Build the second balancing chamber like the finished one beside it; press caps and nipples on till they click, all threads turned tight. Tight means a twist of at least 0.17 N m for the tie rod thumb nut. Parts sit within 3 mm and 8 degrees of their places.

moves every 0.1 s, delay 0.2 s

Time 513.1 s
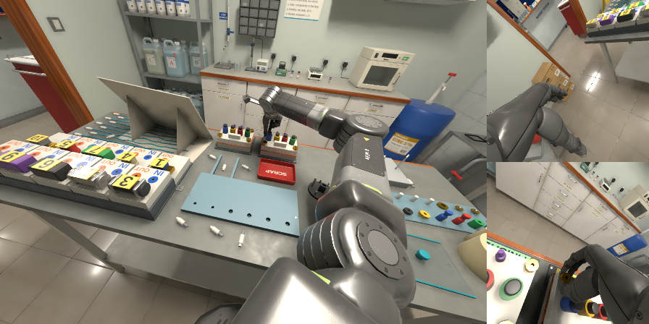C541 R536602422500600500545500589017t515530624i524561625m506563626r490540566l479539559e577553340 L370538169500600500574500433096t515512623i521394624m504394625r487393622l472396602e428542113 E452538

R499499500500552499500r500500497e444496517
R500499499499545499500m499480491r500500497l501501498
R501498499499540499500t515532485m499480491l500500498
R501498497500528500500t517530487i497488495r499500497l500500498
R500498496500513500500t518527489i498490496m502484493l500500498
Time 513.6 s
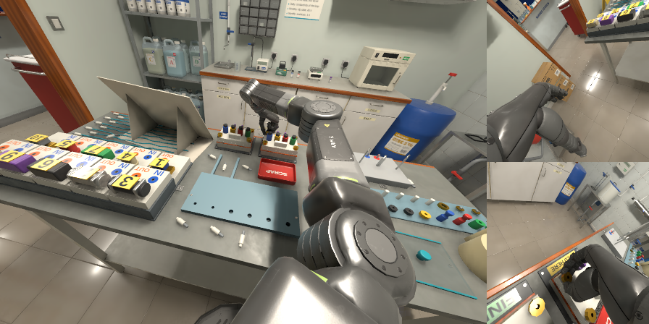C541 R536602422500600500598500520010t506536622i524558624m505564625r491540562l479540556e552550349 L370538169500600500574500433096t515512623i521394624m504394625r487393622l472396602e429542113 E452538

Rt518523491i498492497m502486494r500501497l500501498
Rt519520493i498494498m501488495l500501498
Rt519517494i497495498m500489495r500501498l500501498
R500499498t512511497i498495498m500493497l500500499
Rt500503499i500496499m500499500r500500501l500500501
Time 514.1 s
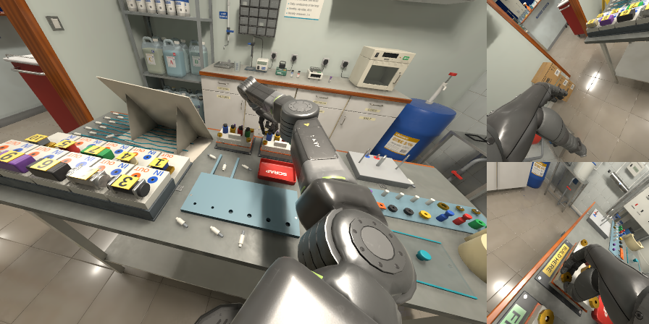C541 R536602422500600500600500495012t507535623i525559625m506564625r490541558l479540553e541551350 L370538169500600500574500433096t515512623i521394624m504394625r487393622l472396602e428542113 E452538

R501499501t496500499i500497499m500502501
Rt497499499i500498499m500503500
Rt499499499i500500499m500503500
Rt500498500i500501500m500503500
Rt502493501i500506500m500505500r500499502l500500501
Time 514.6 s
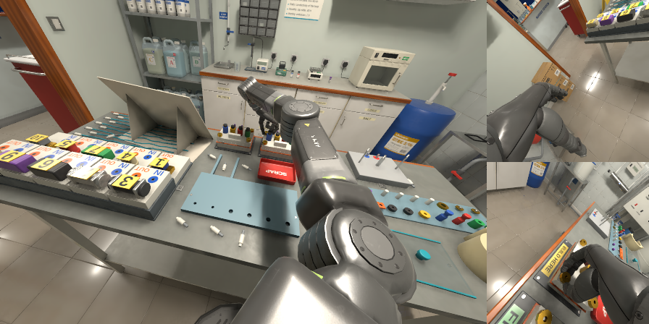C541 R536602422500600500600500495015t507533623i525561625m506565625r490541558l478541553e541551351 L370538169500600500574500433096t515512623i521394624m504394625r487393622l472396602e428542113 E452538

Rt505493501i499507500m500504500l501498503
Rt506495501i499506500
Rt505498501i499502501m500503501r500500502l500500502
Rt504499501l500500502
Rm500503501r500500502
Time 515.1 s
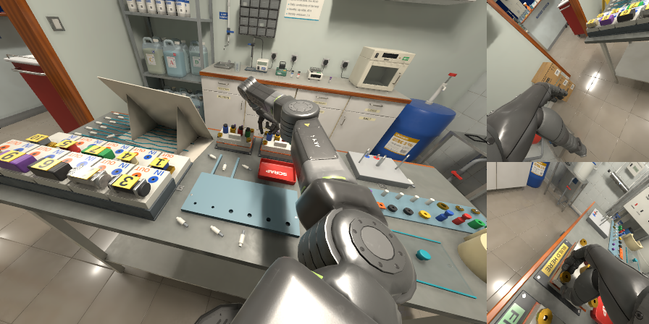C541 R536602422500600500600500495028t511526623i525568625m506569625r491540560l479539555e541551351 L370538169500600500574500433096t515512623i521394624m504394625r487393622l472396602e429542113 E452538

R502500500r500500502l501499503
Rm501503500l500500502
Rr500500502l500500502
Rm501504500r500500502
hold
Rm500505501r499500502
R502500501500489500500
R502500501500474500500
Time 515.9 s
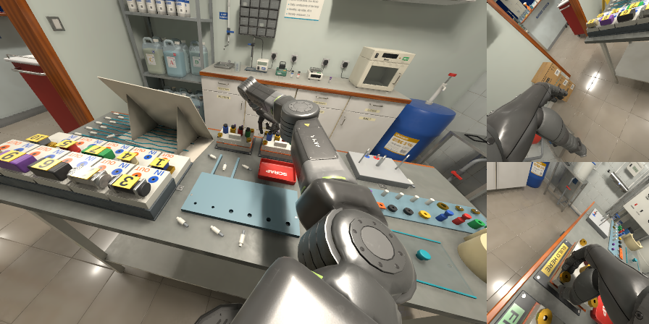C541 R536602422500600500600500495029t515525624i524568626m507569625r491540565l479539560e541552351 L370538169500600500574500433096t515512623i521394624m504394625r487393622l472396602e429542113 E452538

R502499500500464501500e551494492
R501499500500459501500m500499500
R500499499500457500500m500495500
R499499499500457500500
R499499500500457501500
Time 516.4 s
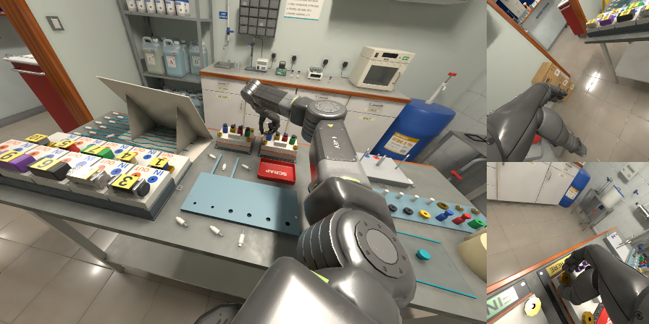C541 R536602422500600500592500540031t515525624i524568626m507573626r490540566l479539560e559550348 L370538169500600500574500433096t515512623i521394624m504394625r487393622l472396602e428542113 E452538

R500500500500457501500e539506482
R500499500500465500500t500505500i500494500m500494500
R499499500500482500500
Rt500505500i500494500m500494500
R497500500t500505500i500496500m500495500
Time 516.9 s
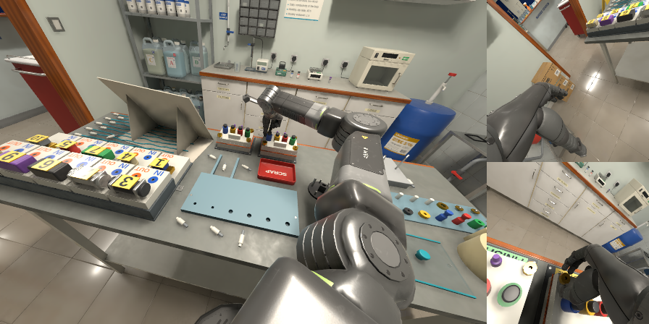C541 R536602422500600500541500591027t515526624i524567626m507568626r490540566l478539560e578553340 L370538169500600500574500433096t515512623i521394624m504394625r487393622l472396602e428542113 E452538

R498500500500512500500
R499500500500533500500t502511497i499494498m499494497r500500499l500500499
R499500500500550500500t503523491i497488495m499487493r500500497l501500497
R498500501500557500500t505527488i497486494m499486492e446491522
R499500500500555499500t507523491i498490496m499487494r500500497
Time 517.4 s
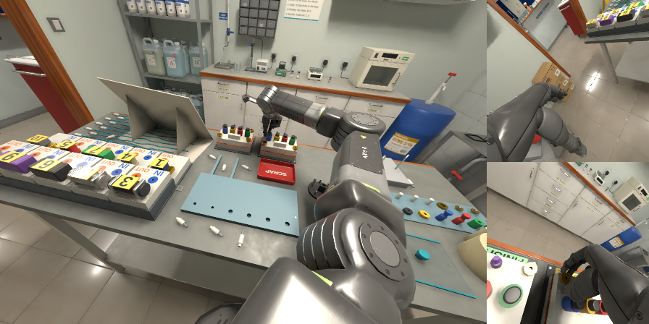C541 R536602422500600500554500584016t513531625i524561626m507562626r490540566l478539560e574553342 L370538169500600500574500433096t515512623i521394624m504394625r487393622l472396602e428542113 E452538

R500499499499547499500t508523491i498491497m499484493r500500497l501501497
R500498498499541500500t510526489i498490496m499480491
R500498498500532500500t512525490r500500497
R500499497500517500500t514523491i497493497m498483493r500501497l500500498
R500498497499506500500t517521492i497496498m496484493l500500498
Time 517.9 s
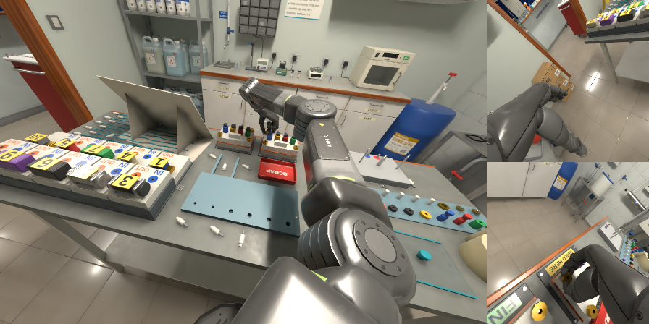C541 R536602422500600500599500510011t507535622i524556624m508564626r490540561l479540555e548550350 L371538169500600500574500433096t515512623i521394624m504394625r487393622l472396602e428542113 E452538

Rt518518494i498497499m496485494r500501497l500500498
R500499496t519516495i498498499m498486494l500501498
Rt514512497i499498499m500489496
Rt505505499i499499499m500496498r500500501l500500501
R501498496t490499499i500501500m501500500
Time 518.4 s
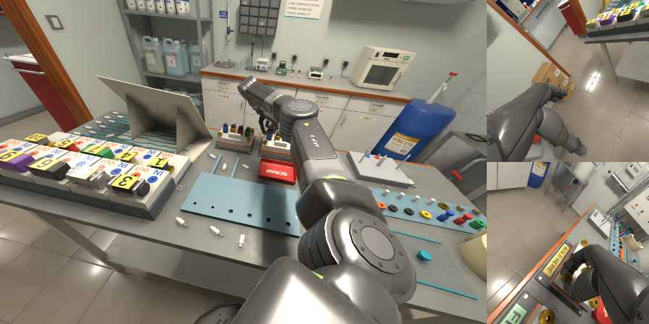C541 R536602422500600500600500495011t507535622i524556624m506565626r490541557l479540552e540551350 L370538169500600500574500433096t515512623i521394624m504394625r487393622l472396602e428542113 E452538

Rt490498499m500501500
R501498496500500500500t492498499i500502500m500501500
Rt496498499i500503500m499502500
R502499496t500495500i500507500m500504500r500500501
Rt504494501i500510501r500499503l500500502
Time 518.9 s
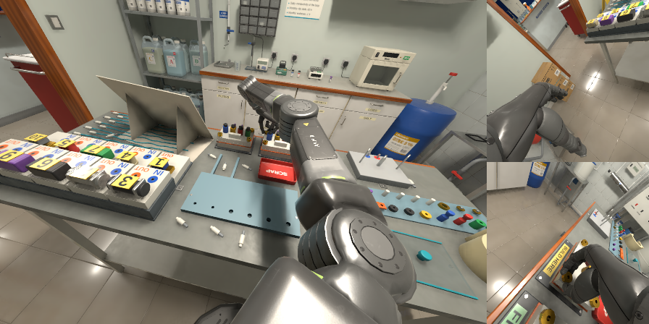C541 R536602422500600500600500495015t507533622i525557624m507567626r490541558l478540553e540551350 L370538169500600500574499433096t515512623i521394624m504394625r487393622l472396602e428542112 E452538

Rt507495502i500512502m500504500r500498503
Rt507497502i498508502r500498503l501498503
Ri499502501r500500502l501498503
Rr500500502l501499503
Rt501500500i500498500
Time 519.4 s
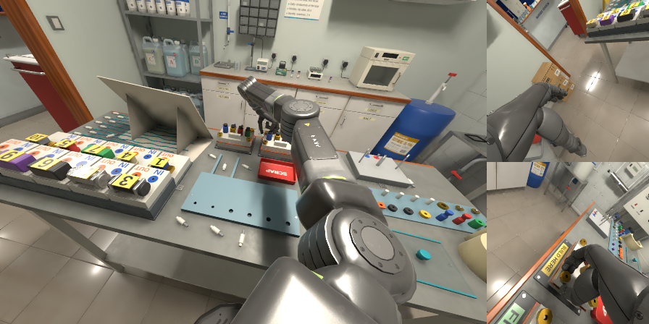C541 R536602422500600500600500495029t512526624i525570625m507570625r490539562l478540555e541551351 L371538169500600500574500433096t515512623i521394624m504394625r487393622l472396602e428542113 E452538

R503499501t501500500r500500502
Rl500500501
Rm500503500r500501501l500500501
Rr500501501l500500501
Rm500504500
R502495500r500501501
R502485500m500505501
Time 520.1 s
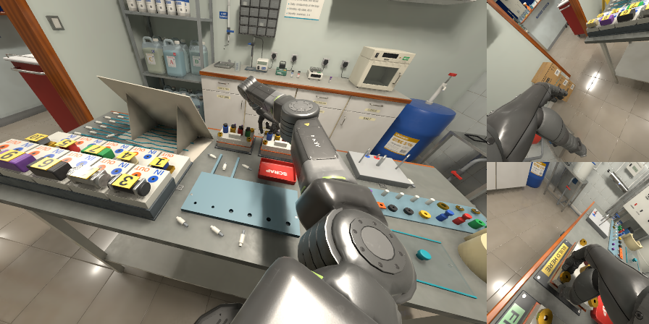C541 R536602422500600500600500495028t515526624i524569626m506569625r490539565l479539559e541551351 L371538169500600500574500433096t515512623i521394624m504394625r487393622l472396602e429542113 E452538

R502478500e500489499
R501478500m500500501e497488500
R499484500m500496500e497491499
Rm500495500
R500497501
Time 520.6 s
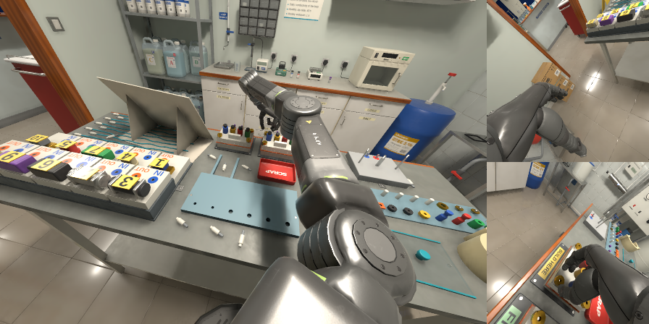C541 R536595422500600500600500495030t515526624i524569626m506574626r490540566l479539559e540548351 L370538169500600500574500433096t515512623i521394624m504394625r487393622l472396602e428542113 E452538

hold
hold
hold
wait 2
R501499500
hold
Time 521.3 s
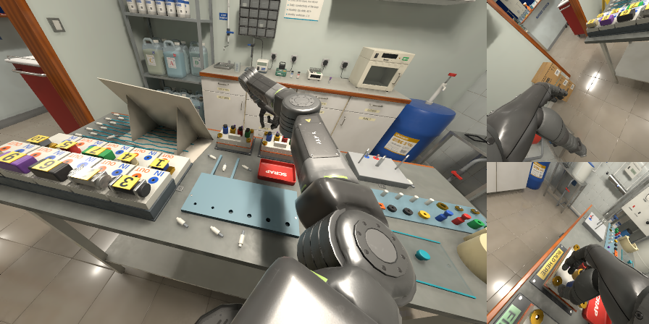C541 R536594423500600500600500495028t515526624i524569626m506569626r490540566l479539559e540548351 L370539169500600500574500433096t515512623i521394624m504394625r487393622l472396602e428542113 E452538

hold
hold
R500497499 L500498500
R500491499e500500499 L501492499e501493499
R500483500e497496498 L501483499e501485498
R501476500e493491497 L501476499e499480499
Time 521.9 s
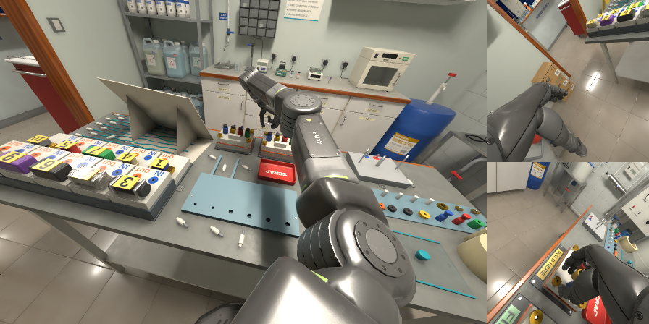C541 R536593422500600500600500495028t515526624i524569626m506569626r490540566l479539559e540548351 L370538169500600500574500433096t515512623i521394624m504394625r487393622l472396602e428542113 E452538

R500476500500500500500e492489497 L501476499e496482500
R499481500e492489497 L500481500e498484499
R499485500e492488497 L499485500e499486498
R500485500e491486497 L499485501e500485498
R500483500e490484496 L499482500e500483498
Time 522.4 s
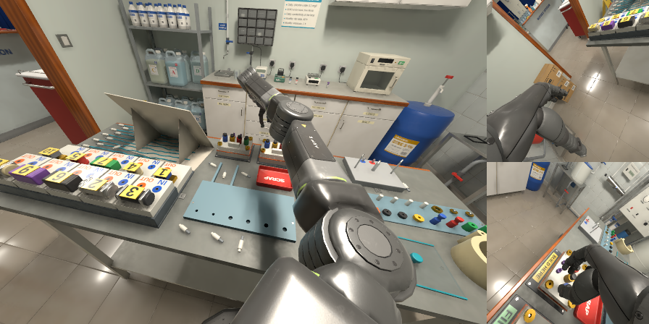C540 R533591425499600500600501495028t515526624i524569626m506569626r490540566l479539559e534552353 L368537171500600500574500433096t515512623i521394624m504394625r487393622l472396602e424542116 E452538

R500482500e488482496 L500482500e500482498
R499480501e484477495 L500479501e500480498
R499482501e480476494 L499481501e500481499
R501483500501500498500e482479495 L498484501e499484499
R500486499500500499500e488481496 L499487501e501485498
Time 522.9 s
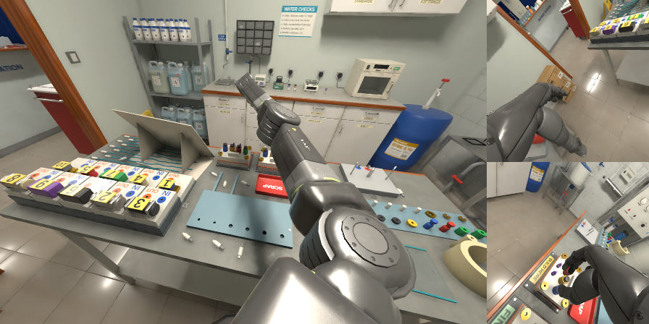C539 R530592428500600500600500495028t515526624i524569626m506569626r490540566l479539559e524553353 L364538174500600500574500433096t515512623i521394624m504394625r487393622l472396602e421544118 E452538

R500491499e495486497 L499492501e504486497
R500498500500500501500e499494499
hold
hold
R500498500
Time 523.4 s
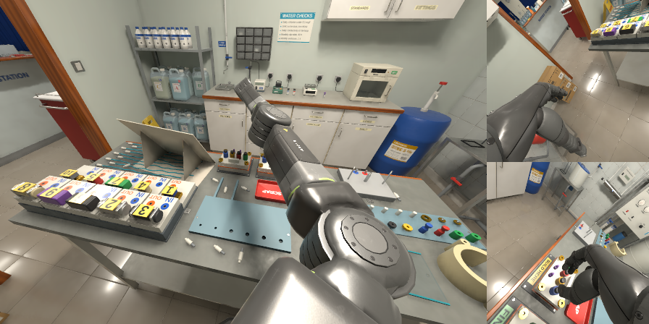C538 R528595429500600500600500495028t515526624i524569626m506569626r490540566l479539559e518552353 L363541176500600500574500433096t515512623i521394624m504394625r487393622l472396602e421543119 E452538

hold
R500496500e509501502
R503490498500498500500
R506486495500496500500
R510486492500492500500e552503503
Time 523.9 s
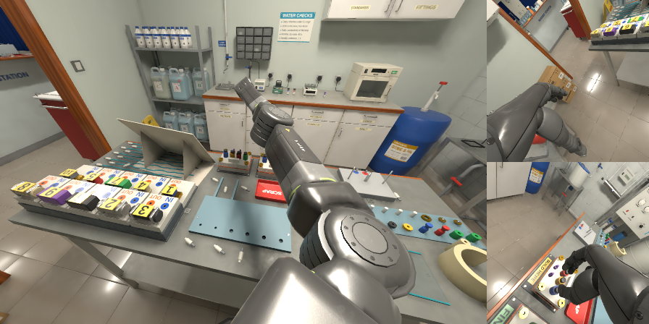C538 R528594429500600500600500496028t515526624i524569626m506569626r490540566l479539559e520552353 L363540176500600500574500433096t515512623i521394624m504394625r487393622l472396602e421543118 E452538

R513492489500488500500e557503499
R515497486499485500500e558503494
R516499483499482501500
R518499482499480501500
R520499480500479500500
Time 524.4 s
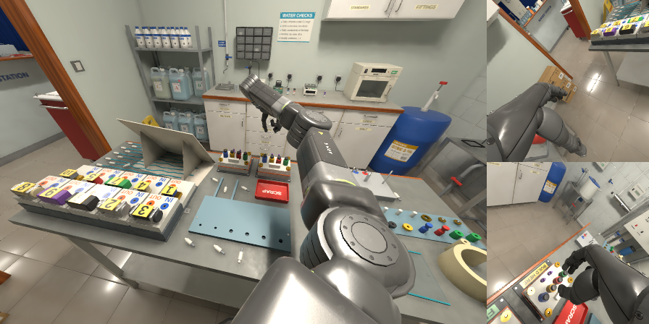C538 R534590424500600500599499515028t515526624i524569626m506569626r490540566l479539559e546554353 L363540176500600500574500433096t515512623i521394624m504394625r487393622l472396602e420543118 E452538

R519499480500480500500
R518500481499480500500
R518501482499479500500
R516503484500479500500
R515505485500480500500
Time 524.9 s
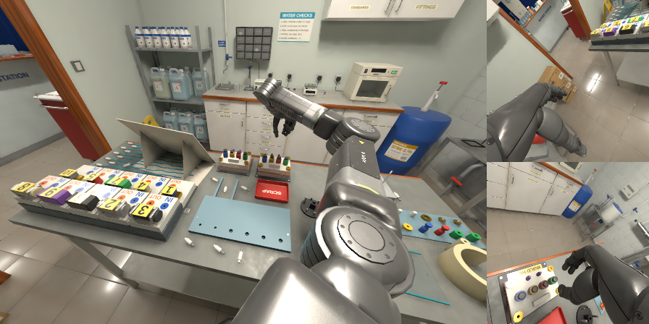C538 R545590413500600500587500550028t515526624i524569626m506569626r490540566l479539559e572557345 L363540176500600500574500433096t515512623i521394624m504394625r487393622l472396602e420543119 E452538

R514507487499480500500
R513510488499481501500
R513520487500485501500
R514530486500490500500
R511541490500495500500
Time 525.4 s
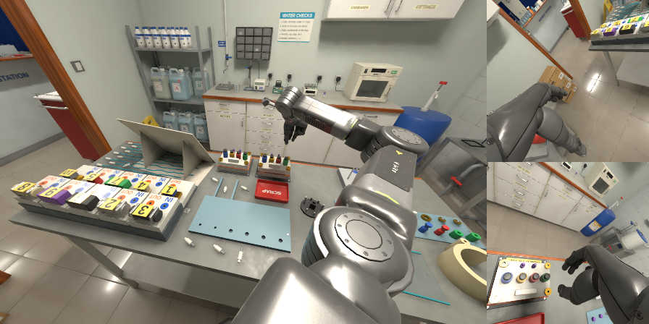C538 R553594406500600500564500577028t515526624i524569626m506569626r490540566l479539559e590556332 L363540176500600500574500433096t515512623i521394624m504394625r487393622l472396602e420543119 E452538

R506547494e508503492
R502542498e502504498
R499531500500500500500e499501501
R499517500
hold
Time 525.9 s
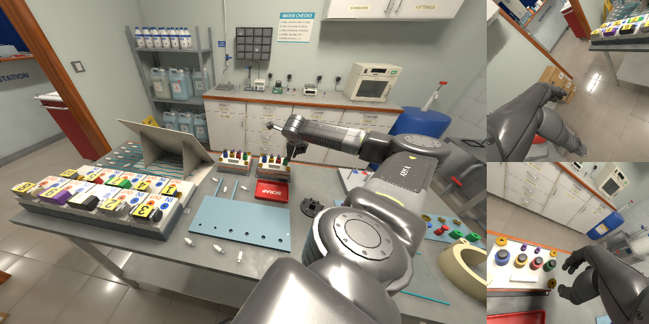C538 R557615402500600500558500581028t515526624i524569626m506569626r490540566l479539559e596557324 L362540176500600500574500433096t515512623i521394624m504394625r487393622l472396602e420543119 E452538

hold
hold
hold
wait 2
R499499502
hold
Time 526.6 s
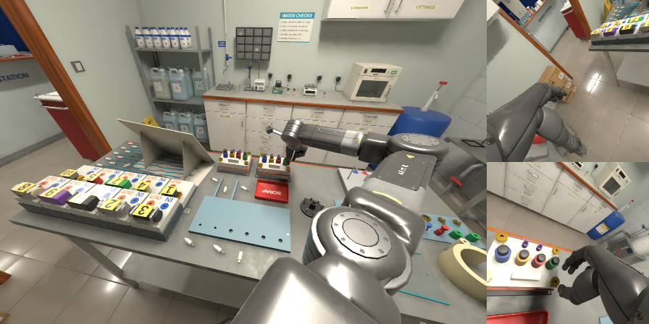C538 R557618402500600500558500581028t515526624i524569626m506569626r490540566l479539559e596557325 L362540176500600500574500433096t515512623i521394624m504394625r487393622l472396602e420543119 E452538

hold
R498500501
hold
hold
R500511500
R499523500
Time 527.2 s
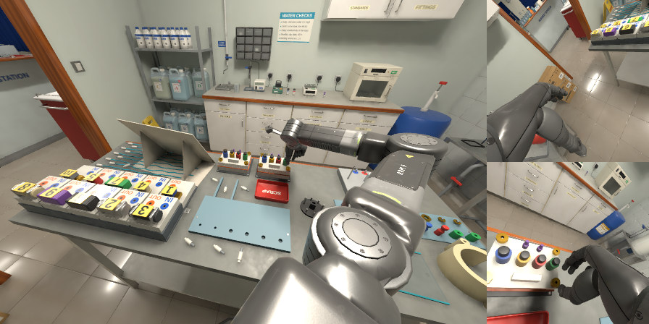C538 R556618402500600500558500581028t515526624i524569626m506569626r490540566l479539559e596557325 L362540176500600500574500433096t515512623i521394624m504394625r487393622l472396602e420543119 E452538

R499527500
R499524500t500502500i500496500m500497500
R499514500t500505500i500494500m500495500
R498505500500501500500i500494500m500494500
Rt500504500i500494500m500494500
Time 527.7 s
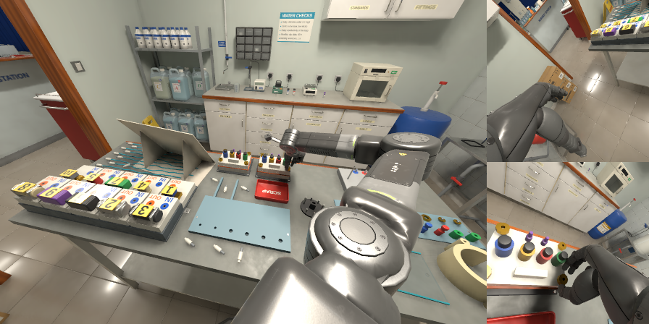C538 R556628402500600500558500581027t515526624i524568626m506568626r490540566l479539559e594557327 L362540176500600500574500433096t515512623i521394624m504394625r487393622l472396602e420543119 E452538

R498499501500505500500t500504500
R498499501500524500500t501507498i499496498m500496498
R498500501500544500500t503522492i498490496m500489495r500500497l500501498
R498500501500554500500t505532486i497485494m499484492l501500497
R498499500500557500500t504528488i498487495r500500497l501500497
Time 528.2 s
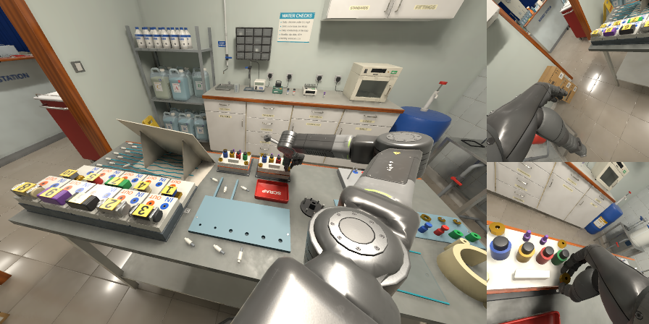C538 R556629402500600500570500572016t514530625i524560626m506563626r490540566l479539559e591557330 L362540176500600500574500433096t515512623i521394624m504394625r487393622l472396602e420543119 E452538

R498499500499558500500t504529488i498486495m499483492r500500497l501501497
R498498500499554500500t504527488l500500498
R498498500499535499500t504525490m500484493r500500497l500500498
R498499500500514500500t504522491i497488495m499486494r500500497l500500498
R498498499500503500500t503520493i497489496m499488495l500501498
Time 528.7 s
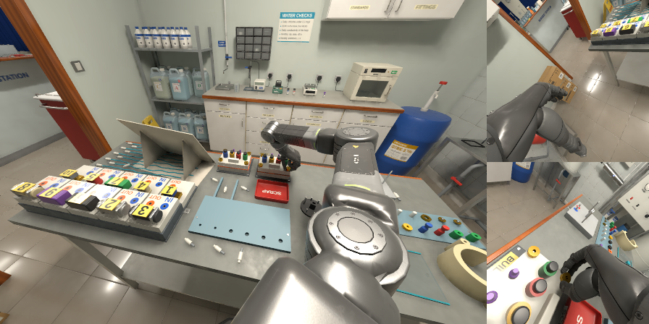C538 R556629402500600500598500482013t514533624i524559625m506563626r491540561l479540555e573562344 L363540176500600500574500433096t515512623i521394624m504394625r487393622l472396602e420543119 E452538

Rt503517494i498491497m499489495r499501497l500501498
Rt502516495i498491497
Rt501511497i499494498m500492497r500500499
R498499500t500503499i499498499m500498499r501500501l500500501
Rt500500499i500501500m500501500r501499501
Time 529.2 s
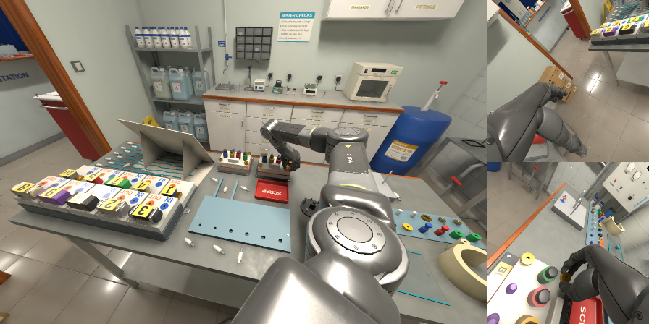C538 R556629402500600500595500470013t515533624i524560625m506563626r490541557l479540552e571562345 L363540176500600500574500433096t515512623i521394624m504394625r487393622l472396602e420543118 E452538

R498499500t500499500i500501500m500501500
Rt500499500i500502500m500501500
R499499500t500498500i500502500m500502500
Rt500495500i499506500m500505499r500500502l500500501
Rt500495500i499507499r499500503l501498503
